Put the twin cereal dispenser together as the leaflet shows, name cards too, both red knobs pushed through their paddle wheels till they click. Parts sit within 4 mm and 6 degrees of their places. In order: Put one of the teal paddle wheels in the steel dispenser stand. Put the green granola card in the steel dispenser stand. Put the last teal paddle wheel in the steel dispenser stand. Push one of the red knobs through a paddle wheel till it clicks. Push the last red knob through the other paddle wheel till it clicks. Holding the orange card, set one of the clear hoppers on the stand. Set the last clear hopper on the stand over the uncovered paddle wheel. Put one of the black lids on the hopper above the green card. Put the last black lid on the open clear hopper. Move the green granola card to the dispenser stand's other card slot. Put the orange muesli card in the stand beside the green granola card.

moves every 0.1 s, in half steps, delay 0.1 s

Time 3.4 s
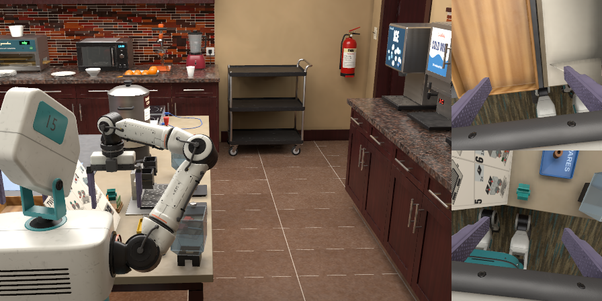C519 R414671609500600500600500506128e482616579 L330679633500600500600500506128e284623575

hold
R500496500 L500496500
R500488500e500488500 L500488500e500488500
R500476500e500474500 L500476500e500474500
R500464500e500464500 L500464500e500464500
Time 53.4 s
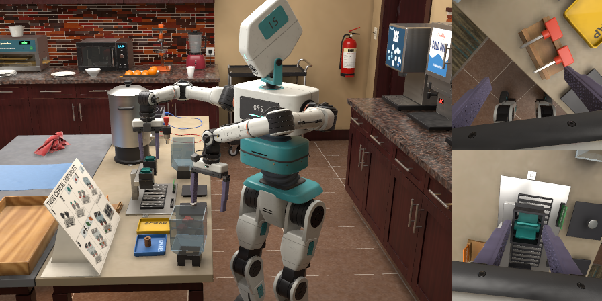C519 R414690776500600499600500504055e446628844 L483707685493599491419500559128e545614649

R521464464500486500500 L612492488504568496500e592484452
R535472443500476500500 L625490487504576493500
R545486419501468501500 L631490485503580492500
R554498403500460500500 L631492485500580492500
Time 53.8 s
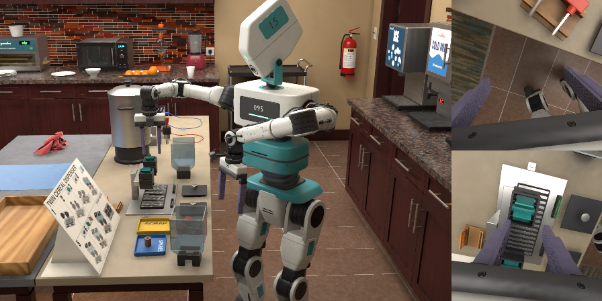C519 R418682768500600499599500515055e442624839 L506705682494600497456500590128e565611638

R562508396500458500500e459446418 L619494484500572492500e602492484
R562516396500458500500e462446407 L602494487500562492500e589492493
R559522396499456499500e468456398 L574494491499544493500
R560530397499456499500 L544498494499526496500
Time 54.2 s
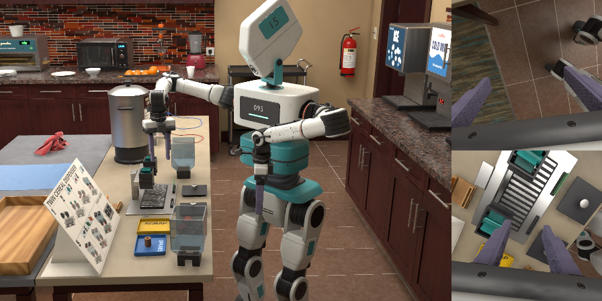C519 R431683746499600501589501545055e433613821 L532703679498600500510500599128e588610634

R556538399499458499500 L520500498499512496500
R556544401499458499500
R553554404497456500500
R551562408497456500500e504512387
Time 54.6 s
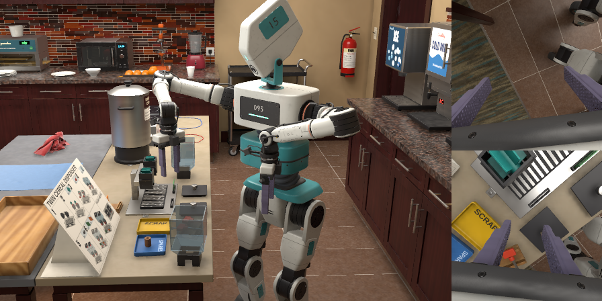C519 R444691724500600501570499571055e428608795 L538703678500600500523500597128e593610634

R548568411497456500500
R545574417497458500500
R539572428497462500500 L500500500
R530562442497468500500
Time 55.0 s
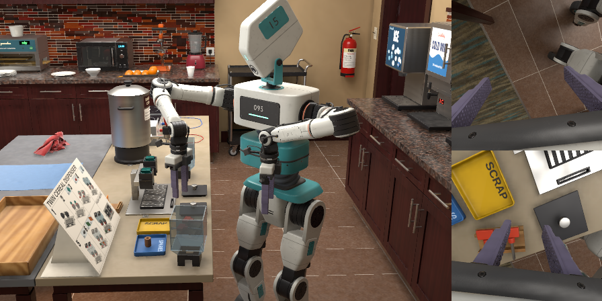C519 R455706705500600501543499590055e430614771 L538703678500600500522500597128e593610634

R520544460497478500500
R509526475497486500500
R503512489
hold
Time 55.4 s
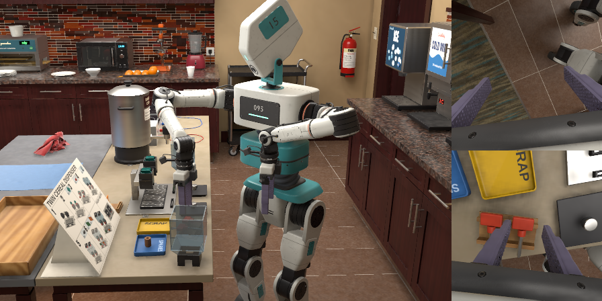C519 R460716695500600500526500597055e433620760 L538703678500600500522500598128e593610634

hold
R499510499
R499520496
R500532494
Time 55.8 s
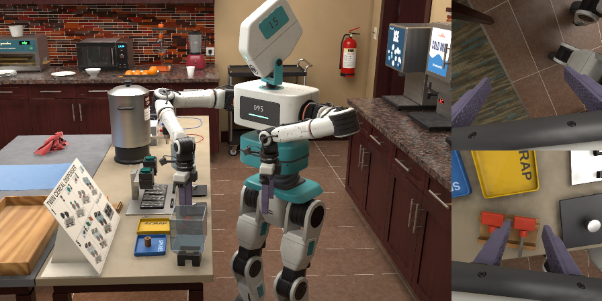C519 R460717695500600500525500597055e433621759 L538703678500600500522500598128e593610634

R500536494
R500532497
R500522500
R500510500
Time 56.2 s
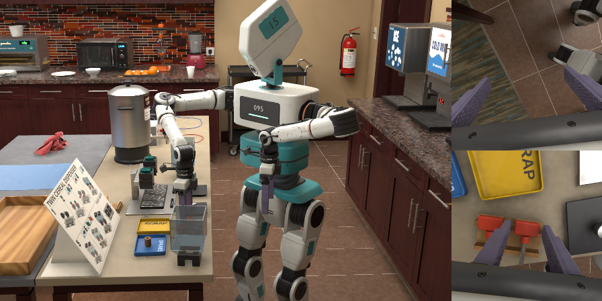C519 R460724694500600500525500597055e434625757 L538703678500600500522500598128e593610634

hold
hold
R500500500500500500460
R500500500500500500460
R500500500500500500460
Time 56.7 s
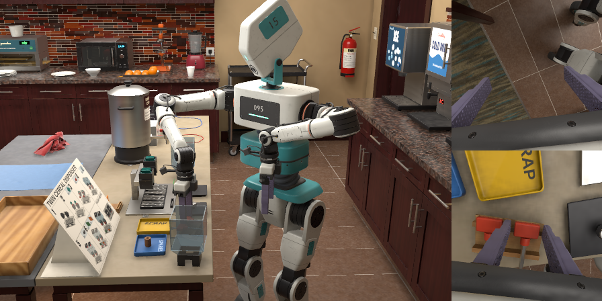C519 R460726694500600500525500597055e434626757 L538703678500600500522500598128e593610634

R500500500500500500460
R500500500500500500490
R501500501500500500490
R501500501500500500490
R500500500
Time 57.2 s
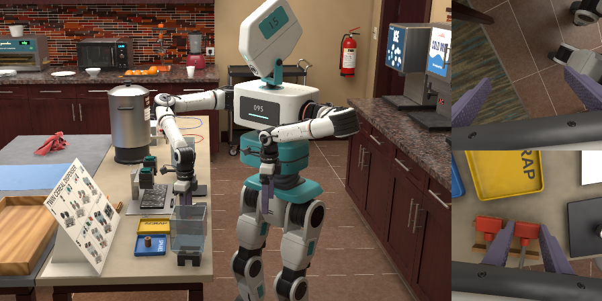C519 R460726694500600500525500597043e434626757 L538703678500600500522500598128e593610634

hold
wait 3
R500490500
R500480500500502500500
R498466507500508500500e497472508
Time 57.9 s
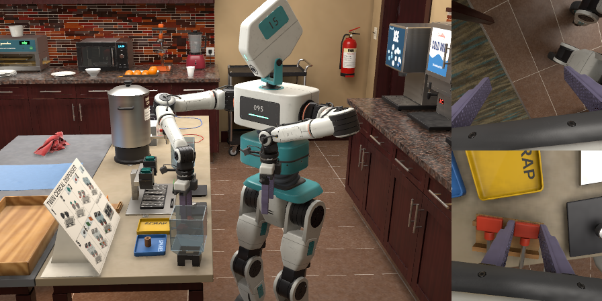C519 R460724694500600500525500597043e434625757 L538703678500600500522500598128e593610634

R497456517500516500500e494464517
R492454535500534500500e484470539
R488460555500552500500e481472553
R483468570501568499500
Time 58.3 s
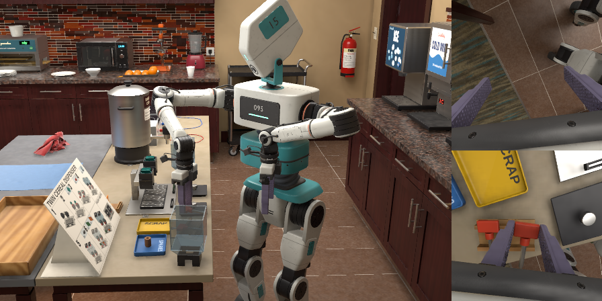C519 R459715700499600499544501590043e432619762 L538703678500600500522500598128e593610634

R482476580501578499500
R483480584503582500500
R483480584503584500500
R482478583501584499500
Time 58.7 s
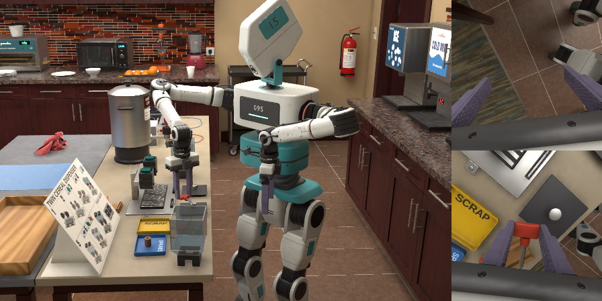C519 R455710717500600500587500550043e428615779 L538703678500600500522500598128e593610634

R480478584500584500500e498492595
R481480586500584500500e505494599
R483480584501582499500
R483480584503582500500
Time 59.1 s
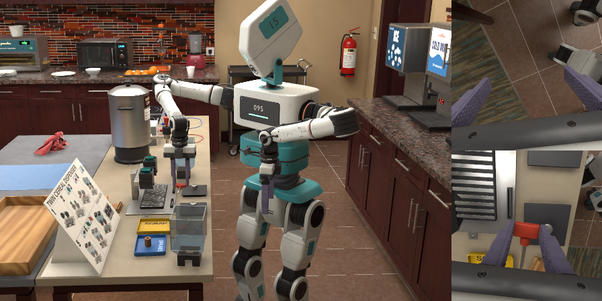C519 R451705736500600499599500488043e428613801 L538703678500600500522500598128e593610634

R480478584503582500500
R482478583501582499500
R483480584501584499500
R481480586503584500500
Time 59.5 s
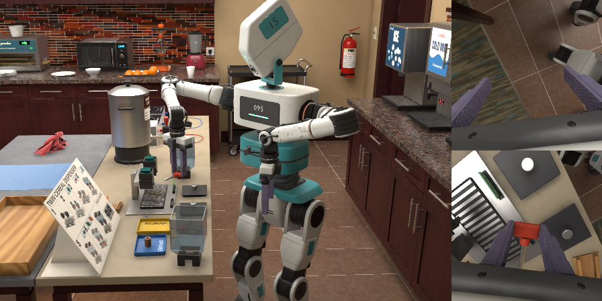C519 R448700754501600499573499432043e434619825 L538703678500600500522500598128e593610634

R482478583503580500500
R482480574503574500500
R485484566503564500500
R488488546503546500500
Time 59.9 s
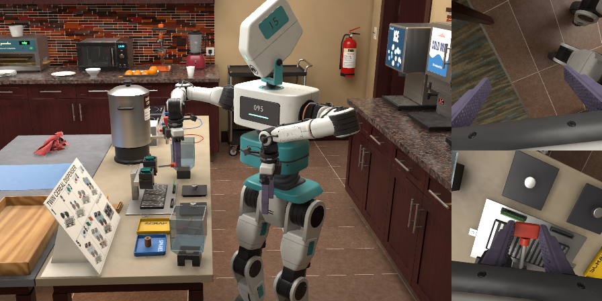C519 R444696772501600499522499403043e448630846 L538703678500600500522500598128e593610634

R493492528501526501500
R495498513501512501500
R498500504
hold
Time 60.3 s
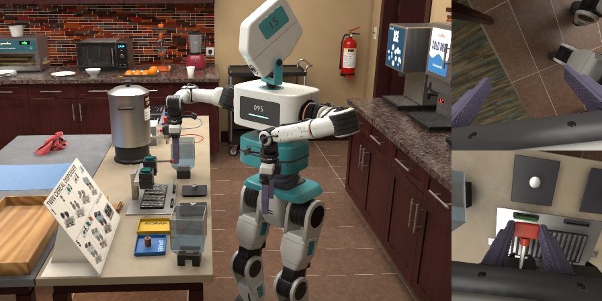C519 R443695777500600500504500400043e454634851 L538703678500600500522500598128e593610634

hold
R493500498
R486502497
R473502498
R462500497
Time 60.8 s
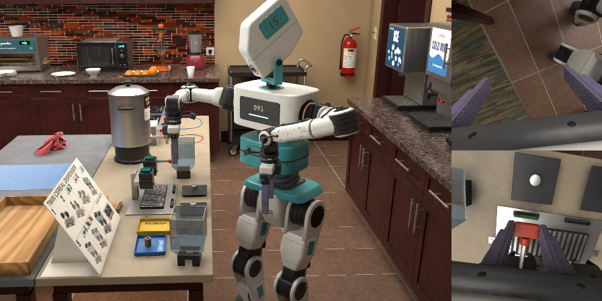C519 R441695777500600500504500400043e454634851 L538703678500600500522500598128e593610634

R458500496
R456500497
R460500499
R465498497
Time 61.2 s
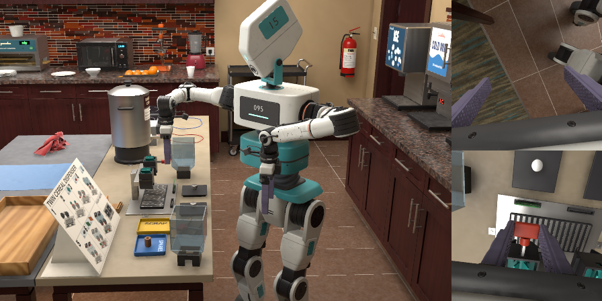C519 R432695776500600500504500400043e451632849 L538703678500600500522500598128e593610634

R468498497
R472500499
R466500499
R462502497
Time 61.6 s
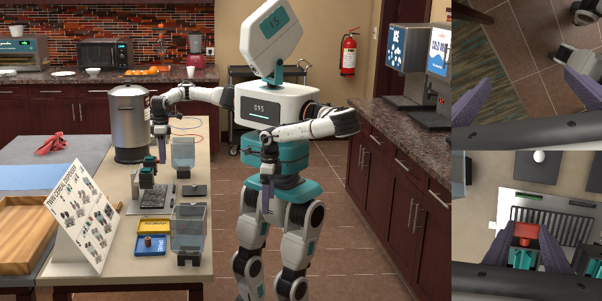C519 R428695776502600500505500400043e450631847 L538702678500600500522500598128e593610634

R462500497
hold
R473500498
R486500500
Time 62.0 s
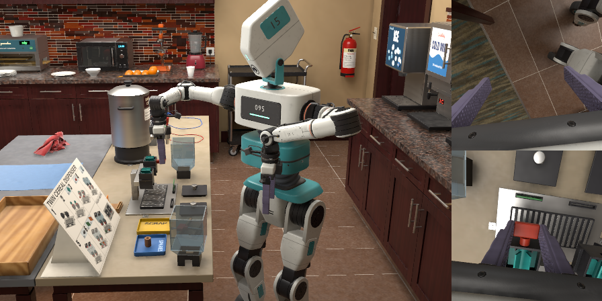C519 R428695776504600501505500400043e449630847 L539702678500600500522500598128e593610634

R497500500
R506500500
R507500499
R507500499500500506500
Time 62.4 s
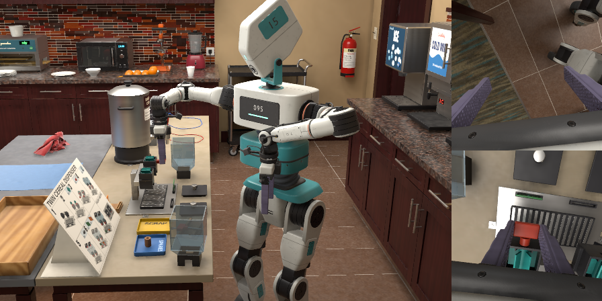C519 R428695776502600500505500400043e450631848 L538703678500600500522500598128e593610634

hold
hold
R507500499500500500512
hold
R508500500
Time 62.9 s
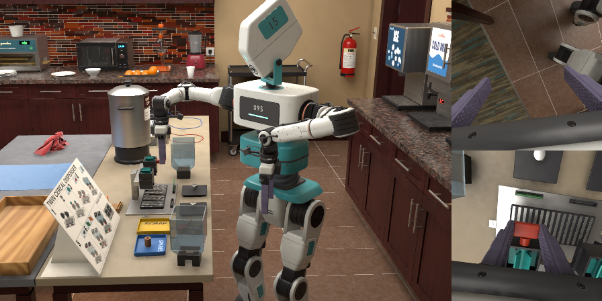C519 R428695776500600500505500400043e450631848 L538703678500600500522500598128e593610634

hold
hold
hold
hold
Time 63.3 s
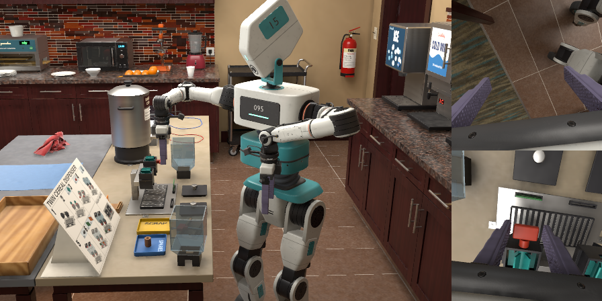C519 R429695776500600500505500400055e451631848 L538703678500600500522500598128e593610634

R500500500
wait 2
R500492500
R501482499
R503470492500494500500
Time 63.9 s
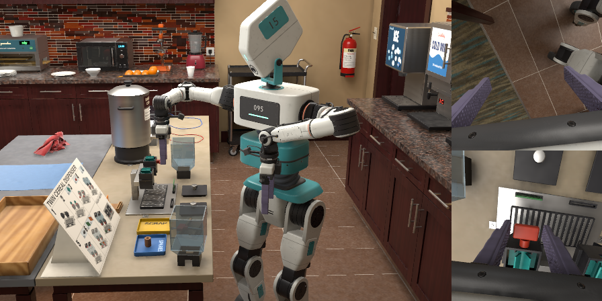C519 R429694776500600500505500400055e450631848 L538703678500600500522500598128e593610634

R504462480500484500500
R511468459500466500500
R516480435500450500500
R524500415501434499500
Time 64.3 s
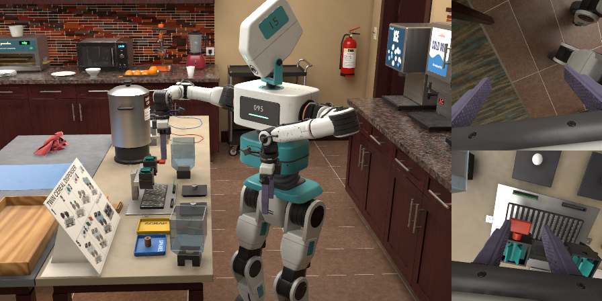C519 R430687772500600500518500402055e447628844 L538703678500600500522500598128e593610634

R529514402500422500500e445448415
R529522399499418499500
R528524398499416499500
R529528396499416499500
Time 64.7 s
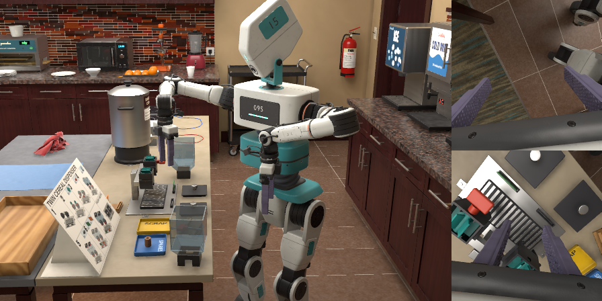C519 R436689751500600501568501427055e434617826 L538703678500600500522500598128e593610634

R528530398497416500500
R528532398497418500500e483486388
R526534399497418500500
R528536400497416500500
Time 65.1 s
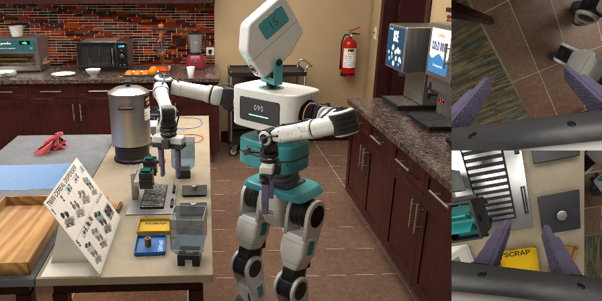C519 R442696729500600501598500482055e428613800 L538703678500600500522500598128e593610634

R528538400497416500500
R525540400497416500500
R525540400497416500500
R526540402497418500500e528524400
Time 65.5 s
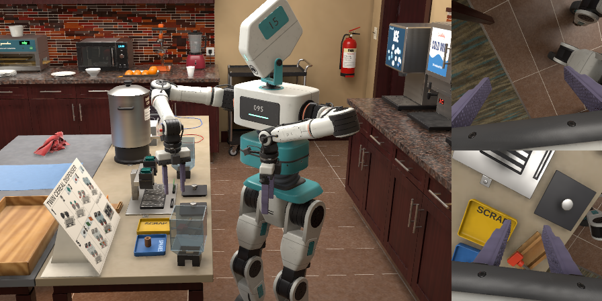C519 R448704707500600501590500544055e428616776 L538703678500600500522500598128e593610634

R525542403499420501500
R521540412499426501500
R520534424497434500500
R510524447497454500500
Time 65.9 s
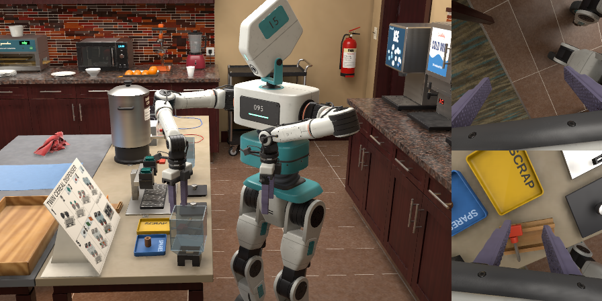C519 R454713686500600501548499588055e436623755 L538703678500600500522500598128e593609634

R505514468499472501500
R502506485
hold
R497500500497500500500
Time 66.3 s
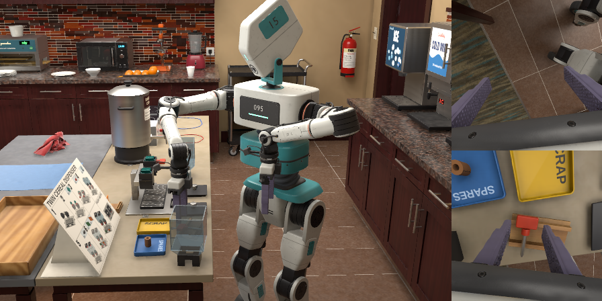C519 R456717678500600501525499597055e440626747 L538703678500600500522500598128e593609634

hold
R499500501500500500500
R500502500
R500510500
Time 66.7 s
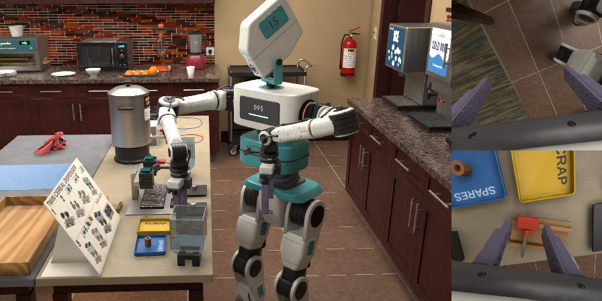C519 R456717678500600500525500597055e440626748 L538703678500600500522500598128e593610634

R499520501
R500532503
R500538503
R499532501
